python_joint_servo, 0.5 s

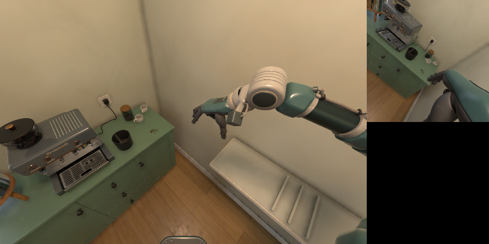R joints 82 62 -70 128 85 -67 16, 441 -94 1245, 1 1 -100, 63 77 1, 96, tips 15 -12 123, 23 106 124, 6 106 125, -10 40 66, -22 39 60. Torso joints 883. Base. Head 0 47. Camera 133 -7 1604, 68 0 -73, 0 -100 0
arm.servo_j([1.434, 1.077, -1.214, 2.228, 1.489, -1.167, 0.281])
arm.gripper.move(0.096)
arm.move_thumb(0.015, -0.012, 0.123)
arm.move_index(0.023, 0.106, 0.124)
arm.move_middle(0.006, 0.106, 0.125)
arm.move_ring(-0.010, 0.040, 0.066)
arm.move_little(-0.022, 0.039, 0.060)
torso.move(0.883)
base.move(0.000, 0.000, 0.000)
head.move(0.001, 0.820)

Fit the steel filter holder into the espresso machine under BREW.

arm.servo_j([1.434, 1.072, -1.215, 2.224, 1.487, -1.168, 0.281])
arm.move_thumb(0.015, -0.011, 0.123)
arm.move_index(0.024, 0.106, 0.124)
arm.move_middle(0.007, 0.106, 0.125)
arm.move_little(-0.021, 0.039, 0.060)
base.move(-0.050, -0.068, -0.150)
head.move(0.002, 0.820)
